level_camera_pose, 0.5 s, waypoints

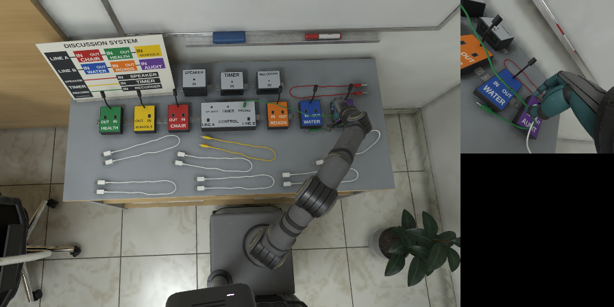R 401 1139 426, 3 100 0, -4 0 100, 13, tips 13 21 104, 13 57 105, 5 37 63. Base. Camera 1280, 2 97 23, 100 -2 0
R600785357503600500496500600013t500500500i500500500m500500500 B500500500

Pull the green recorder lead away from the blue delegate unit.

R601793357504600500496500600014t500499500
